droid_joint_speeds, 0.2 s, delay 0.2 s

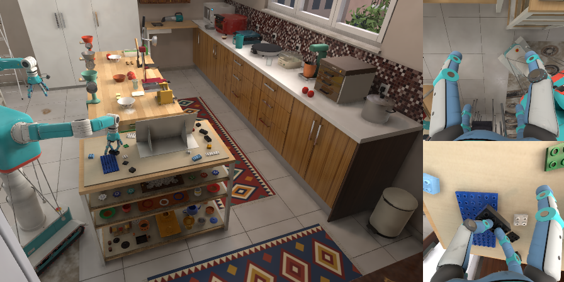R joints 72 97 -83 98 -77 80 -81, 395 -525 77, -18 -1 -98, 9 -100 0, 8, tips 0 -10 122, 86 0 115, 0 11 123, -86 0 115. L joints 122 51 -80 95 -58 96 -19, 439 122 325, 0 0 -100, 0 -100 0, 126, tips 0 73 123, 73 0 123, 0 -73 123, -73 0 123. Torso joints 342. Base. Camera -746 -1704 1202, 76 32 -56, 41 -91 4

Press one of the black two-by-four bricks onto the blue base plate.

[-0.07, 0.21, 0.00, 0.22, 0.15, -0.13, 0.69, 1.00, 0.000, 0.000, 0.000, 0.000, 0.000, 0.000, 0.000, 0.000, 0.000, 0.000, 0.000, 0.000, 0.00, 0.00, 0.00, 0.00, 0.00, 0.00, 0.00, 0.00, 0.000, 0.000, 0.000, 0.000, 0.000, 0.000, 0.000, 0.000, 0.000, 0.000, 0.000, 0.000, 0.000, 0.000, 0.000, 0.00]
